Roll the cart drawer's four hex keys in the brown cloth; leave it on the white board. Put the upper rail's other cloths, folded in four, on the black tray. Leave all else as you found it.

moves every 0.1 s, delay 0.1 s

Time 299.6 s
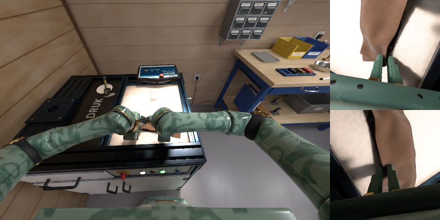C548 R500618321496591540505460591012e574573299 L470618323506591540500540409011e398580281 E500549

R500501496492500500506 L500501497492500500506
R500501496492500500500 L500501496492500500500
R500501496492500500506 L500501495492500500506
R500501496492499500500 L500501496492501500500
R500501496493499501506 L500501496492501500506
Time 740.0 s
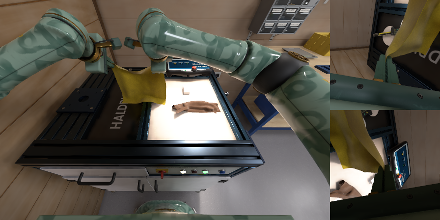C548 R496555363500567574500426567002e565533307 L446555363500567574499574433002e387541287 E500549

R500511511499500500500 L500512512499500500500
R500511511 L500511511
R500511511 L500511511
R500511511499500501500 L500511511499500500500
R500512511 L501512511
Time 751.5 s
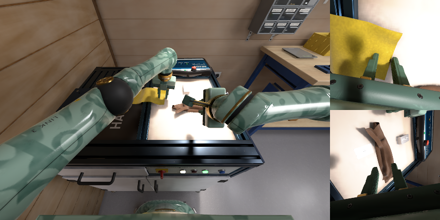C548 R537577325501571571500429571029e608544291 L499604367492600502599508491029e469545302 E500549

L494502500500500502495
hold
L495502501501500502496
L494502501
L494502501500500501495
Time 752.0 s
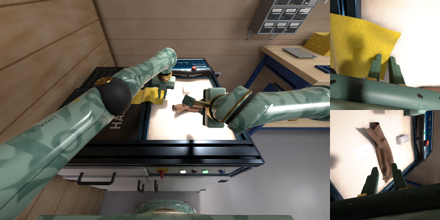C548 R537577325501571571500429571029e608544291 L497604367491600503599510491017e468545302 E500549

L494502501
L495502500500500501496
L495502500
L496501500500500501497
L495501500
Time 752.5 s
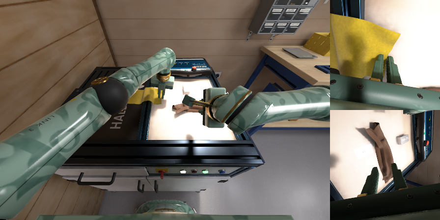C548 R537577325501571571500429571029e609544291 L496604368490599502599510490005e466545303 E500549

L497502500
L497502501
L497502500
L498502500
hold
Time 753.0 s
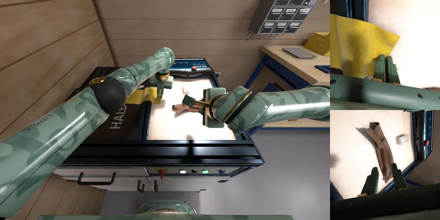C548 R537577325501571571500429571029e608544291 L494604368489599502599511491004e464546304 E500549

hold
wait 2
L500499500500500499500
L501497500500500498500
L502495500
L502493500500500498500
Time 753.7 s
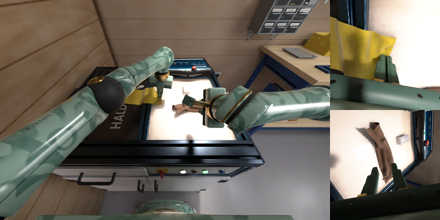C548 R537577325501571571500429571029e609544291 L495604368491600502599509491002e463545304 E500549

L503492499
L502494499500500499500
L502497500500500499500
hold
L500499499
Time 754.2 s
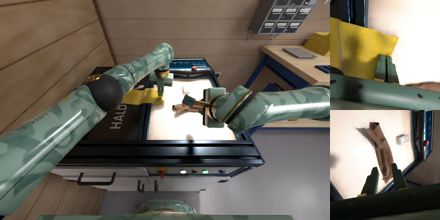C548 R537577325501571571500429571029e609544291 L496601368493600502599507491002e463544304 E500549

hold
hold
hold
L503502499500499499500
L504504498500498498500
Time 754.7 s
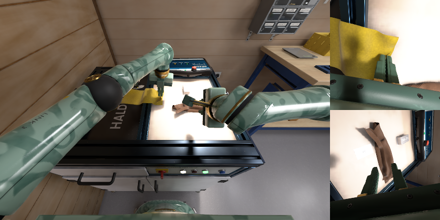C548 R537577325501571571500429571029e609544291 L496601368493600502599507491002e462544304 E500549

L505505498500498498500
L504505499500498498507
hold
L500500499500499500508
L499498499500500501500
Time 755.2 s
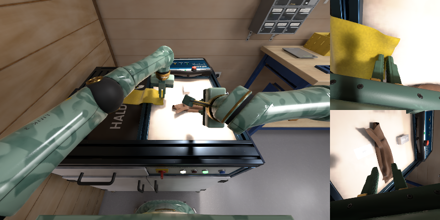C548 R537577325501571571500429571029e608544291 L498603367496600502600504494008e462546304 E500549

L499498499501500501509
L498498499501500502500
L496499499500500502510
L496499499500500502500
L496499498500500502500
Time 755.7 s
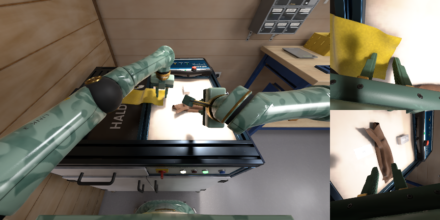C548 R537577325501571571500429571029e609544291 L497603367494600502600506494035e462546304 E500549

L497499499
hold
hold
hold
L501500499500500501504
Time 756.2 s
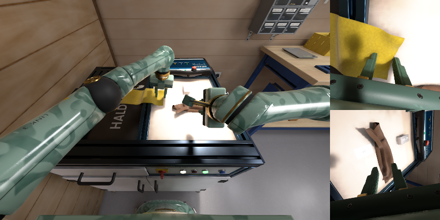C548 R537577325501571571500429571029e608544291 L496602367492600502599508494035e461546305 E500549

L502501498
L501502498
L500503499
L500504500
L500503500
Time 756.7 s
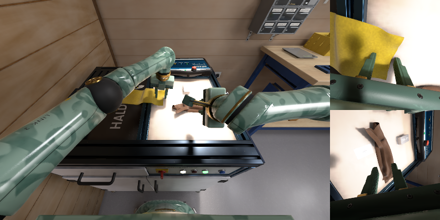C548 R537577325501571571500429571029e609544291 L496603366491600502599509494039e462546304 E500549

L500502499
hold
hold
L500502499500500499500
L500502499500500497500
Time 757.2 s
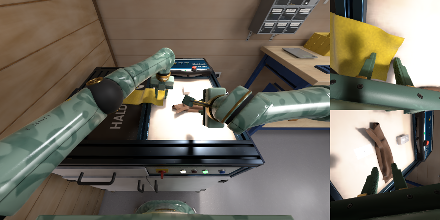C548 R537577325501571571500429571029e609544291 L496604367491600502599509494039e462546304 E500549

L500502499500500496500
L500502499500500497500
hold
hold
L499501499499500499496
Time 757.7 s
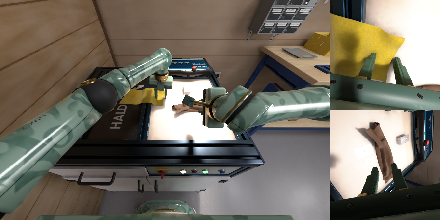C548 R537577325501571571500429571029e609544291 L496604367496600502600504494039e457548305 E500549

L499501499499500499492
L498501500500500500500
L498501500500500500497
L497501499
L497501499500500500496
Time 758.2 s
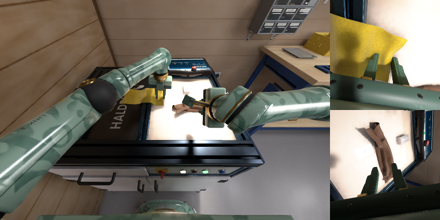C548 R537577325501571571500429571029e608544291 L495604367497600502600503494028e457548305 E500549

L497501500
L497501500500500499500
hold
hold
hold
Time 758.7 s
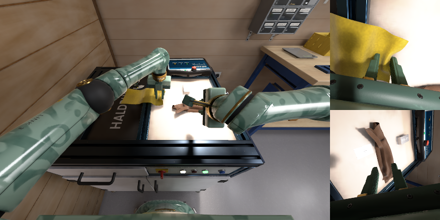C548 R537577325501571571500429571029e608544291 L494604367498600502600502494024e454548306 E500549

hold
L498501500500500500495
L497501500500500500490
L497501500
L497501500500500500496
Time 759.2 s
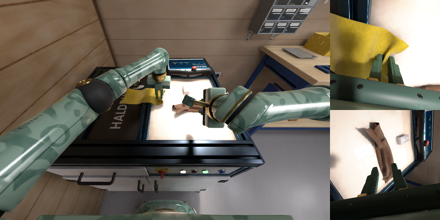C548 R537577325501571571500429571029e609544291 L494604367498600502600502494014e454548306 E500549

L496501500
L496501499500500500497
L496501499
L497501500
L497501500
